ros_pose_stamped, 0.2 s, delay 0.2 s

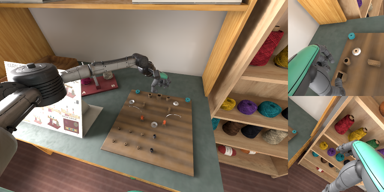R 353 -371 436, 0 0 -100, 100 0 0, 96, tips 15 -12 123, 21 106 124, 4 106 125, -13 107 122, -28 104 102. L 604 36 90, -6 -6 -100, -67 74 0, 25, tips 16 -19 106, 16 -74 107, 7 -43 74, -10 -40 66, -22 -39 59. Base. Head 12 39. Camera 126 18 509, 70 17 -70, 21 -98 -2
right_pose: {position: {x: 0.3525, y: -0.3710, z: 0.4357}, orientation: {x: -0.708, y: -0.706, z: -0.002, w: 0.002}}
right_gripper: {position: 0.0960}
right_thumb: {thumb_x: 0.0149, thumb_y: -0.0121, thumb_z: 0.1230}
right_index: {index_x: 0.0211, index_y: 0.1057, index_z: 0.1242}
right_middle: {middle_x: 0.0040, middle_y: 0.1064, middle_z: 0.1253}
right_ring: {ring_x: -0.0125, ring_y: 0.1067, ring_z: 0.1216}
right_little: {little_x: -0.0281, little_y: 0.1044, little_z: 0.1022}
left_pose: {position: {x: 0.6043, y: 0.0364, z: 0.0900}, orientation: {x: 0.358, y: -0.933, z: 0.017, w: 0.039}}
left_gripper: {position: 0.0250}
left_thumb: {thumb_x: 0.0162, thumb_y: -0.0188, thumb_z: 0.1062}
left_index: {index_x: 0.0165, index_y: -0.0741, index_z: 0.1074}
left_middle: {middle_x: 0.0067, middle_y: -0.0434, middle_z: 0.0743}
left_ring: {ring_x: -0.0100, ring_y: -0.0404, ring_z: 0.0658}
left_little: {little_x: -0.0217, little_y: -0.0395, little_z: 0.0591}
base: {forward: 0.0000, left: 0.0000, turn_left: 0.000}
head: {pan: 0.214, tilt: 0.675}

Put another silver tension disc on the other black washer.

right_pose: {position: {x: 0.3522, y: -0.3709, z: 0.4355}, orientation: {x: -0.708, y: -0.706, z: -0.001, w: 0.002}}
right_thumb: {thumb_x: 0.0149, thumb_y: -0.0120, thumb_z: 0.1231}
right_index: {index_x: 0.0211, index_y: 0.1056, index_z: 0.1242}
right_ring: {ring_x: -0.0126, ring_y: 0.1067, ring_z: 0.1216}
left_pose: {position: {x: 0.6013, y: -0.0448, z: 0.0382}, orientation: {x: 0.314, y: -0.948, z: 0.014, w: 0.038}}
left_thumb: {thumb_x: 0.0162, thumb_y: -0.0189, thumb_z: 0.1061}
left_index: {index_x: 0.0164, index_y: -0.0741, index_z: 0.1075}
left_middle: {middle_x: 0.0067, middle_y: -0.0438, middle_z: 0.0739}
left_ring: {ring_x: -0.0101, ring_y: -0.0407, ring_z: 0.0652}
left_little: {little_x: -0.0212, little_y: -0.0395, little_z: 0.0588}
base: {forward: 0.0000, left: -0.0002, turn_left: 0.000}
head: {pan: 0.217, tilt: 0.675}
